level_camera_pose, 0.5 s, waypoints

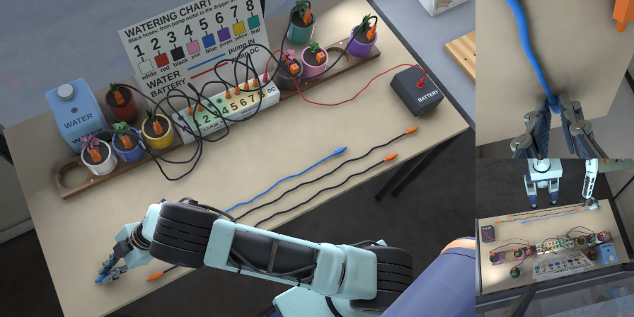R -353 1177 181, -62 70 -34, 49 0 -87, 14. Base. Camera 1200, -1 92 40, 100 1 0
R412794295438570466549500413014 B500500500

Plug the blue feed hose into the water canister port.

R412788296440572466549500413000
